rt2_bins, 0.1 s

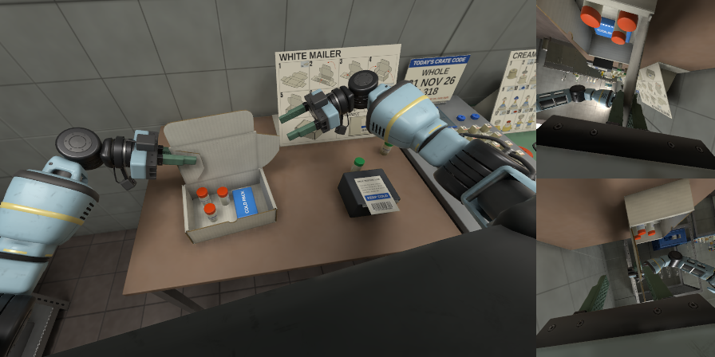R 600 -194 985, 0 93 -37, -100 0 -1, 61. L 564 65 973, 0 -93 -37, 100 0 0, 9. Base. Head -15 52. Camera 153 -20 1369, 60 -16 -79, -26 -97 0

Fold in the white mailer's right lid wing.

0 129 139 124 128 128 128 106 128 128 128 128 128 128 255 128 128 128 128 128
